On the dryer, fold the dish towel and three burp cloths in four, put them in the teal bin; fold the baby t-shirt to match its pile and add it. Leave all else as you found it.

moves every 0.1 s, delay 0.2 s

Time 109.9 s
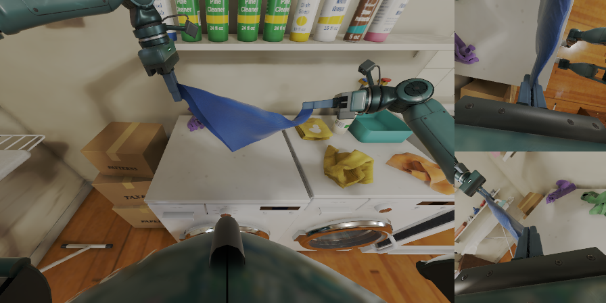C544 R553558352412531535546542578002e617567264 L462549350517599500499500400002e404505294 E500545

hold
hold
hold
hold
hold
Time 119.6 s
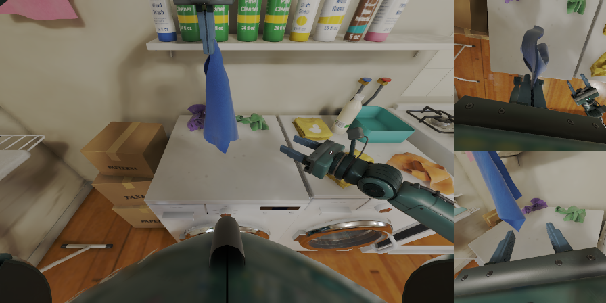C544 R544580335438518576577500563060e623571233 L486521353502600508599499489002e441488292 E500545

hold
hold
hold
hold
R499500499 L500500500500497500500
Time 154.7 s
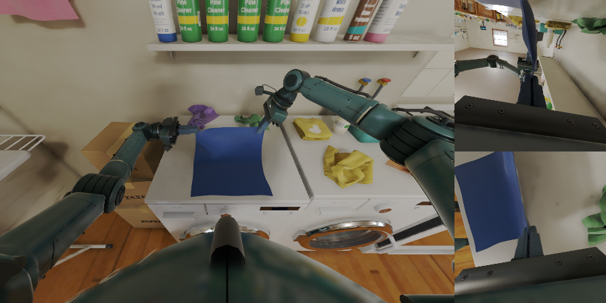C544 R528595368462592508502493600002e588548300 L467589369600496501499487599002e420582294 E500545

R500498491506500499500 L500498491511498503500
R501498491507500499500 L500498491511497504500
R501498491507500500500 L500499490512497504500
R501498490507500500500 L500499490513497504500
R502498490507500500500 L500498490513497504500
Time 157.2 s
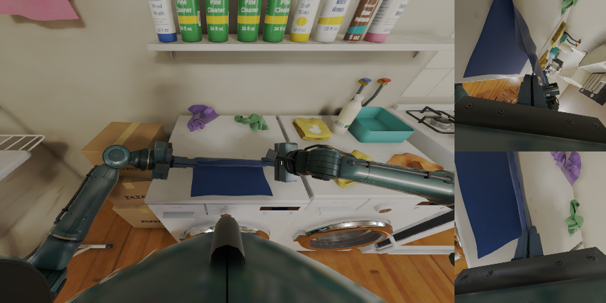C544 R529603336462566565501430572002e618558269 L468600333587542524534412532002e397602252 E500545

R503513489506501499500 L497514488506500512500
R503513490506501499500 L498514489505500511500
R504514491 L497516492502498511500
R504516493 L497518493498497511500
R504516494 L497518494496496510500
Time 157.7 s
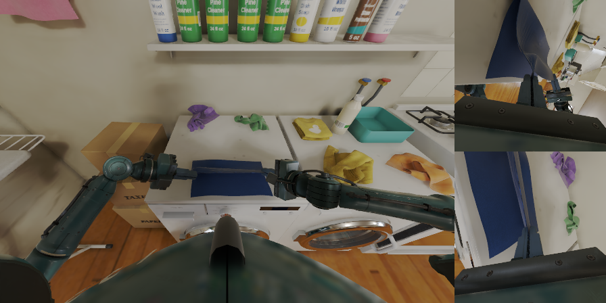C544 R529610330463558572500422563002e619564263 L468607326578555528552417520002e393600247 E500545

R504515495500501499500 L497516495496496509500
R504514495 L496515495496496509500
R504513495 L496513496497496508500
R504511497 L496512498497496507500
R504510498 L496511498497496506500
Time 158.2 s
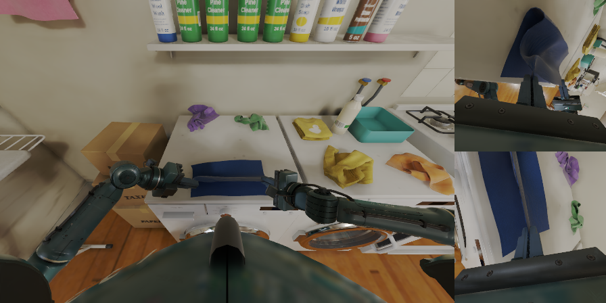C544 R529617326462557573501421562002e619567261 L469615322568568527563427525002e393600246 E500545

R505507499 L495507500498497505500
hold
hold
hold
hold
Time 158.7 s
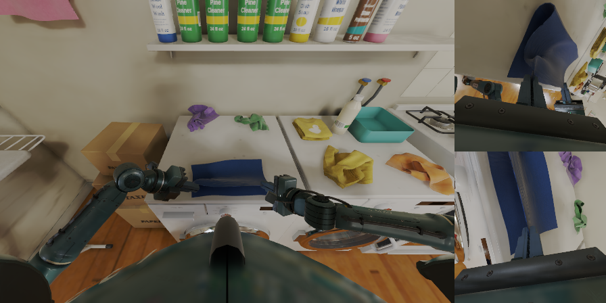C544 R529620324462557573501421561002e618569260 L469618321563572528567431527002e393600246 E500545

hold
R505499504 L495501503498498501500
R504496507 L495497506499499500500
R504493509 L496493509500499499500
R504492509499501499500 L497490511501500497500
R504490510 L497487513501500496500
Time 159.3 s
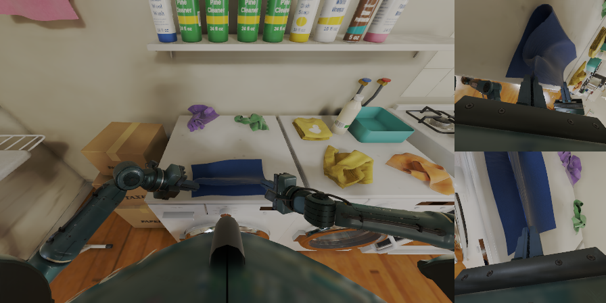C544 R529619326462557573500421562002e618568260 L469617322565571528566430527002e393600246 E500545

R503489511499501499500 L497484514502500495500
R503488513 L498482515502501494500
R502487514499501499500 L499481516503501493500
R502486514 L500479517503501493500
R501485514499500500500 L500478517503501492500
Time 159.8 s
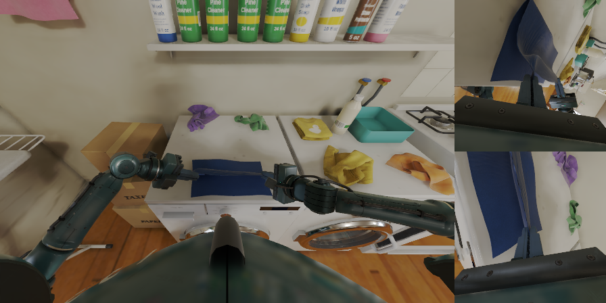C544 R529613331463558572501422563002e618566263 L469608328572563528559422523002e394600251 E500545

R501484515498500500500 L500478517502502491500
R500485516497500499500 L500480518500501490500
R500487516495500499500 L500483518496500490500
R500489516493500500500e496484515 L500487518492498490500
R499489516492500500500e495486515 L499489518490498489500
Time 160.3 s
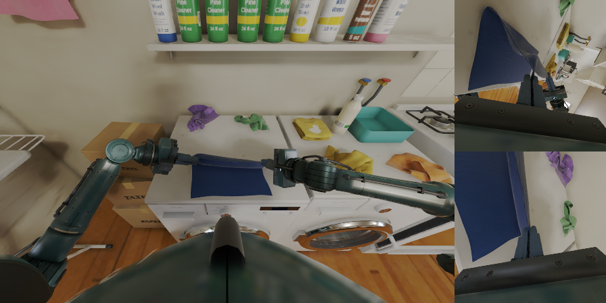C544 R529605339464561570500425566002e617561268 L470598337582550527546413519002e397599257 E500545

R499489516492500500500e495487514 L499490518489498489500
R500490516492500500500 L499490518489498489500
R500489517492500500500 L499489518489497489500
R500489517492500500500 L499489518489497489500
R499489516492500500500 L499489518489497489500
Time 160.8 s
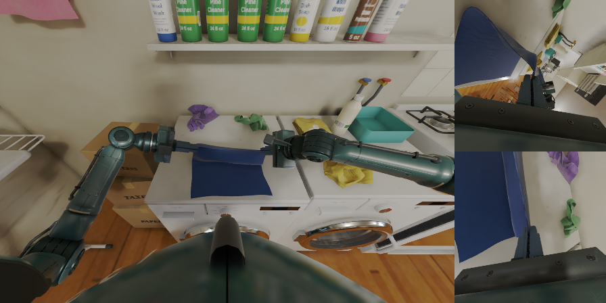C544 R529599347464570561500435576002e615554275 L469592346590538522528412537002e402599265 E500545

R499489516492500500500 L499490518490498489500
R500490515492500500500 L499490518490498489500
R500493516492500501500 L499494518489498490500
R500497516492500500500 L500499518489499492500
R499501516492500500500 L500504519489500493500
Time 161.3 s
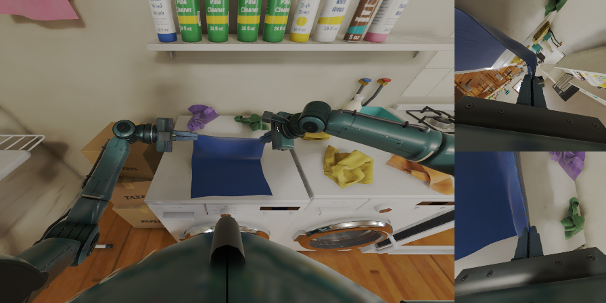C544 R529594356464579550501447585002e610549282 L469586355595523520508417555002e407597273 E500545

R499503516492500500500 L500506519489500494500
R500504515492500500500 L499507518489500494500
R500504514492500500500 L499507516489501495500
R500504514493500500500 L499507515490501495500
R500503513494500500500 L500507515491500495500
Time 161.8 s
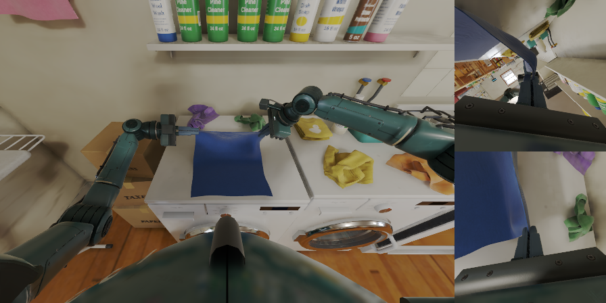C544 R529595364463585537501460592002e603548289 L469589365598515516499430571002e413593281 E500545

R500503511494500500500 L500507514492500496500
R500503509495500500500 L499505512493500497500
R500502508496500500500 L499504510494500497500
R500501507497500500500 L499503508495500498500
L500502504497500499500
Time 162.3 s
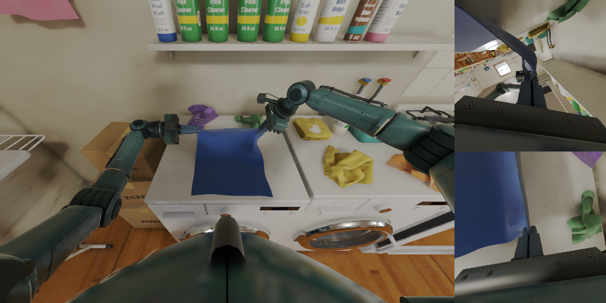C544 R529597370463589528501470595002e596548295 L469592372599509513495441581002e417588289 E500545

R500500501499500500500
R500500500
hold
hold
hold
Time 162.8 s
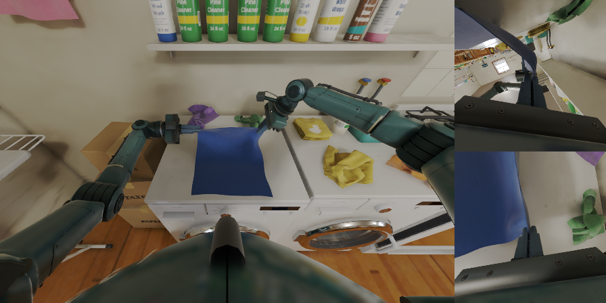C544 R529597372463589525501473596002e594548297 L469593373599508512494445583002e419585292 E500545

hold
R500500497502500500500 L500501497502500500500
R500500495504500500500 L500502494503500501500
R501500493505501500500e511498493 L500502491505500502500
R500499492505501500500e512497492 L500501490506500503500
R501499490507500500500e514499490 L500503488506499503500
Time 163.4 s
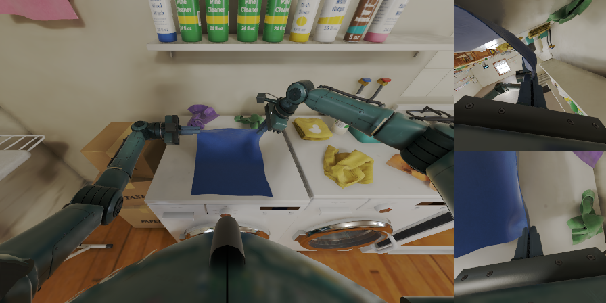C544 R529597370463589528501470595002e595549295 L469593372599508512495442581002e418587290 E500545

R500499489507500500500e514502489 L501503486507499503500
R500500487508500501500e515501488 L501503485508499504500
R500499487508500501500 L500503484508500504500
R501499486509500500500 L500503483509499504500
R501499485509500500500 L500504483510499505500
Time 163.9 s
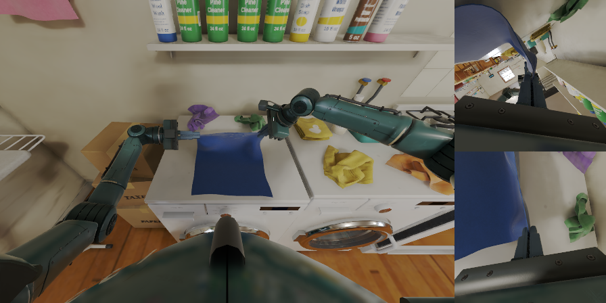C544 R529597364463584540501458591002e602548290 L469595365598513515498431573002e415593282 E500545

R500502485508500500500 L501505484510500506500
R500503487507500500500 L501505485509501507500
R500504488507500500500 L501506486509501507500
R501504487507500500500 L501506486510501508500
R500504487507500500500 L501506486510501508500
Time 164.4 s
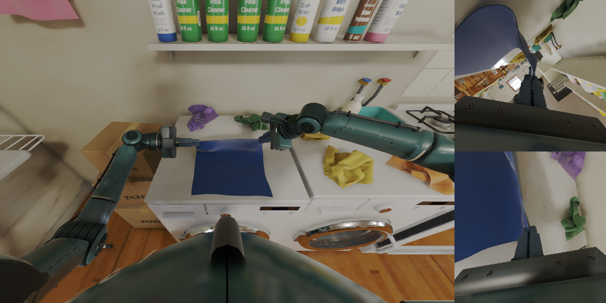C544 R529597358463578551501446584002e609550284 L469597357596520518505421561002e411599273 E500545

R501505487507500500500 L500506486510501509500
R500505486507500500500 L500506486510501509500
R501505486507500500500 L501506485511501509500
R501504486507500500500 L501506485511501508500
R501505487506500500500 L501507486510501509500
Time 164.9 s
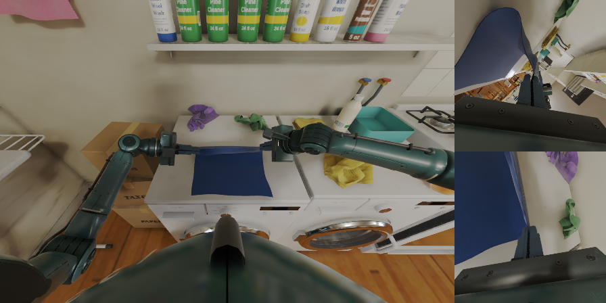C544 R529599351463570561501435576002e613553278 L469600350593531521518413546002e406601266 E500545

R500507486506500500500 L500508486509501510500
R501509485506500499500 L500509485507501510500
R500511484505500499500 L501511485505501511500
R500512484504500500500 L501513485504500512500
R501514485503500500500 L501514485503500512500
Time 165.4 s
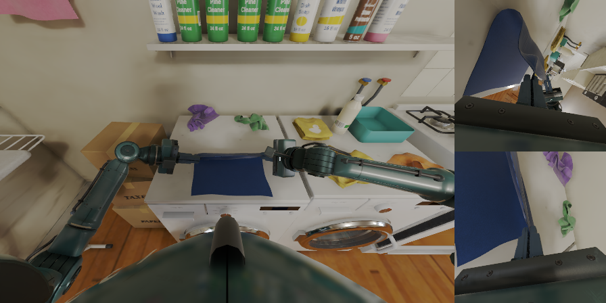C544 R529603342463562569501426567002e616557272 L470604341586543526536411529002e402602259 E500545

R501514485503500500500 L500513485502501511500
R500513485503500500500 L500512486502501511500
R500512486503501500500 L500513486502500511500
R501513487 L501512486501499510500
R501514487501500500500 L501511486499499508500
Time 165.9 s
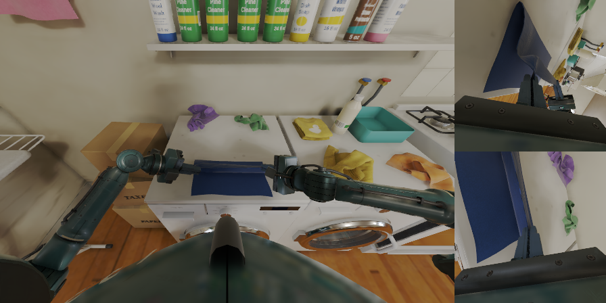C544 R529609334463558573501422563002e618563266 L470611333576559528554419524002e398601254 E500545

R501514488 L500511486497499507500
R501514489 L500510487497498506500
R500513491 L500509488497498506500
R500511492e500502498 L500508489498499505500
R501509493 L500507491498499505500
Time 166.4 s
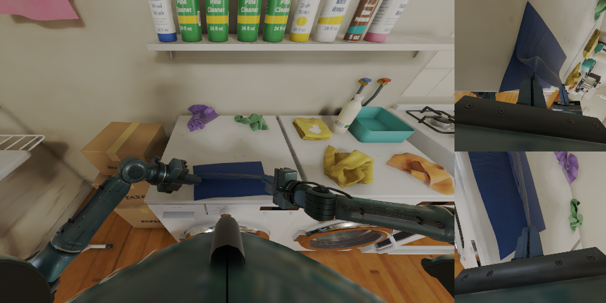C544 R529617328463557574501421562002e618567262 L470617326566569528564428527002e396601250 E500545

R501507494 L500506492498499504500
R501505496
L499503498
hold
hold
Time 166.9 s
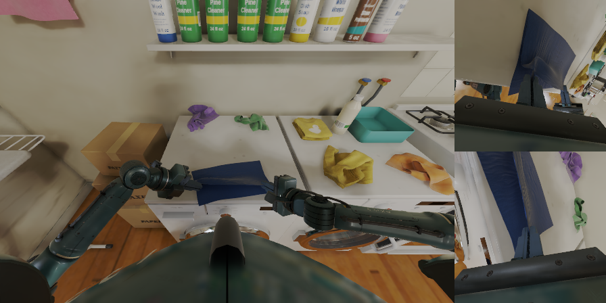C544 R529621325463557574501421561002e618568261 L471619323562573528567432529002e395601249 E500545

R503502502
R505504504
R506505504500500499500
R507504504
R506503502
hold
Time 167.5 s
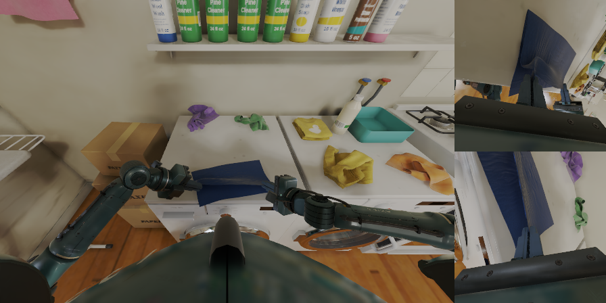C544 R530622326463557574501421561002e618568260 L471619322563573527567432529002e395601249 E500545

R504501501
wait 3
R503502500
R503503500
R503504500
hold
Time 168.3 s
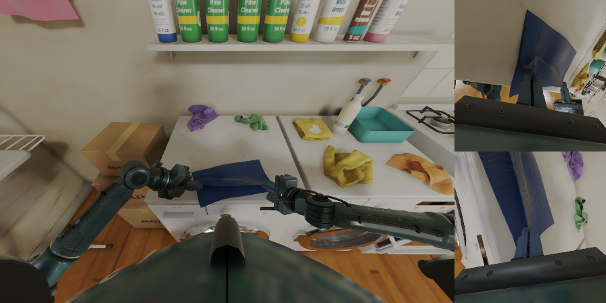C544 R531622326463557574501421561002e618568260 L471619322563573527567432529002e395601249 E500545

R503503500
R503503500
R503503501
R502503501
R502504500
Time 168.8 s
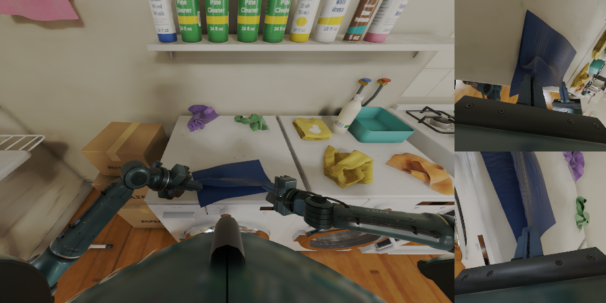C544 R531624326463557574501421561002e618569260 L471619322563573527567432529002e395601249 E500545

hold
R503504500
R502504499
R502504496
R502504493
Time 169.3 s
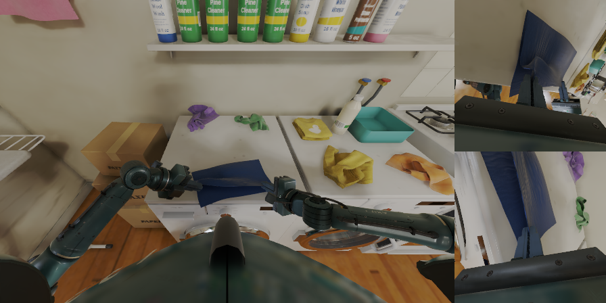C544 R531624327463556574501420561002e618569260 L471619322563573527567432529002e395601249 E500545

R502504491
R502504491
R502504491
R502504492
R502504492
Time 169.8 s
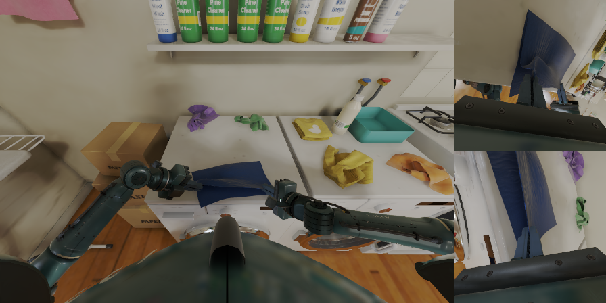C544 R530624323463556574501420560002e618570259 L471619322563573527567432529002e395601249 E500545

R502504492
R502504491
R502504491
R502504491
R503504491
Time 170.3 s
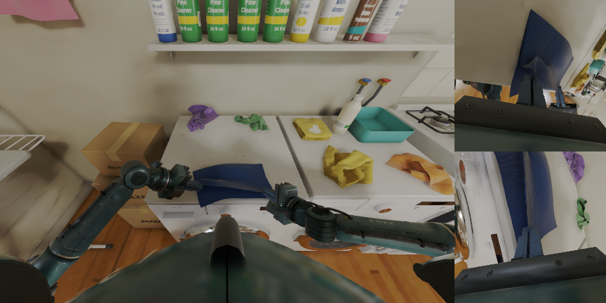C544 R530624320463556574501420560002e619570257 L471619322563573527567432529002e395601249 E500545

R503504491
R503504493
hold
R503504497
hold
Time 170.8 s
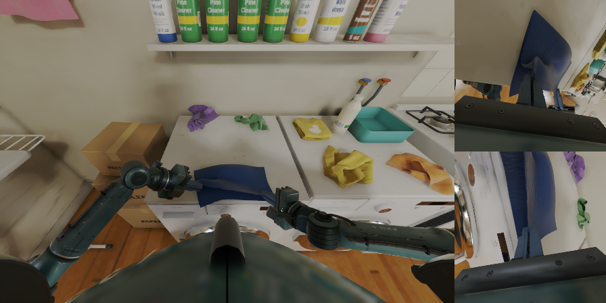C544 R529624316463556574501420560002e619571256 L471619322563573527567432529002e395601249 E500545

hold
hold
hold
R503502498498501499510 L497501500500499501510
R503500498498501499514 L498500499500499501514
R502499497 L500497497
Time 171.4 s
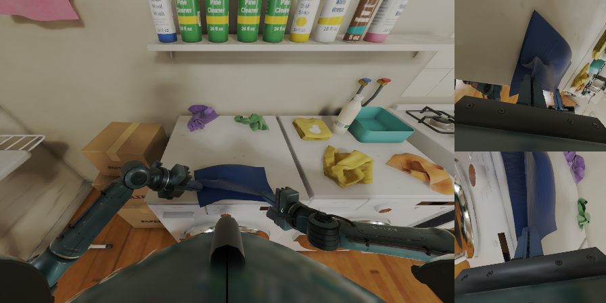C544 R529624316463556574501420560002e619571256 L471619322563573527567432529002e395601249 E500545

R501501496498500500511 L501497497500500500508
R500500497 L501497497500501499500
R500501496 L501497497
R501501495 L499496496
R502500494 L496496495
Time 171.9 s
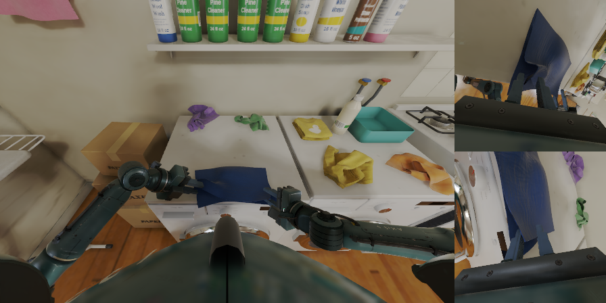C544 R530622316463556574501421561024e620569255 L471618321563573527567432529024e395601248 E500545

R502499493 L495496495
R503498492500500500505 L495496495500500500505
R507496489 L491494492
R510493485500500500505 L487491489500500500508
R512492482 L485489487
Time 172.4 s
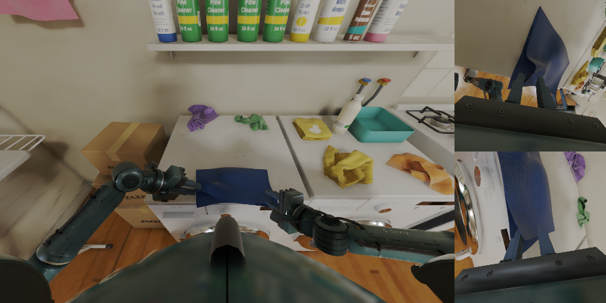C544 R531621312464557573501421562029e621568253 L469616318563573527567432529026e392600246 E500545

R513492482500500500505 L485489487500500500505
R513494484 L485490487
R508497490 L486491488
L491494493
hold
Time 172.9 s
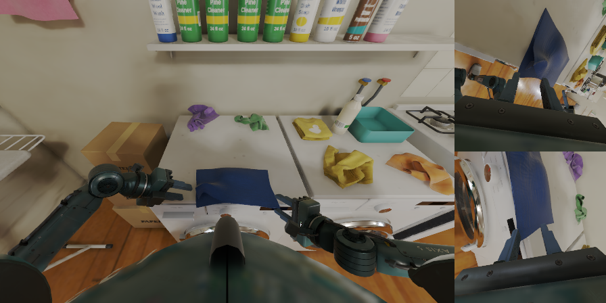C544 R537618305464557574501421562039e626560245 L462611313563573527567432529039e385594239 E500545

L500500500
R500500500
B499500500
B491502500
B476504500
B461507500
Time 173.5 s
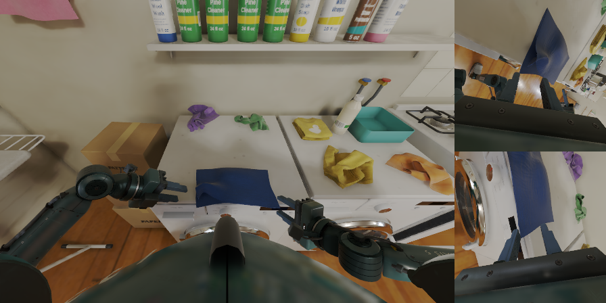C544 R538617303464557573501421562039e626559244 L459609310563573527567432528039e383593237 E500545

B451509500
B448509500
B452508500
B463506500
B479504500
